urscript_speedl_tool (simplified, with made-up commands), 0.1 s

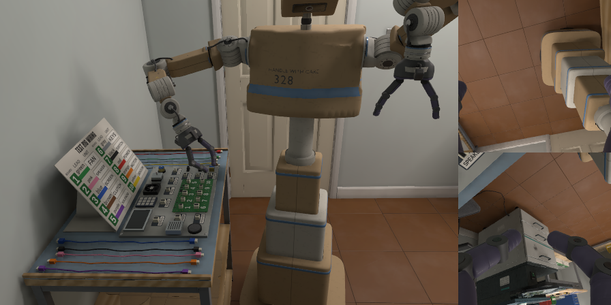R -98 586 1081, 51 82 -24, 64 -18 74, 24, tips 0 -21 146, 0 20 146. L 466 355 913, 0 100 0, -96 0 27, 126, tips 0 75 146, 0 -74 147. Base. Camera 772, -2 45 89, 100 5 0

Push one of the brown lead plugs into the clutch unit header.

right: speedl(in_tool([0.398, 0.024, -0.065, 0.33, 0.71, -0.66]), a=5)
right: rq_move(207)
right: set_thumb([0.000, 0.000, 0.000])
right: set_index([0.000, 0.000, 0.000])
left: speedl(in_tool([-0.001, 0.004, 0.000, 0.00, 0.00, 0.00]), a=5)
left: rq_move(0)
left: set_thumb([0.000, 0.000, 0.000])
left: set_index([0.000, 0.000, 0.000])
set_base([0.000, 0.000, 0.00])
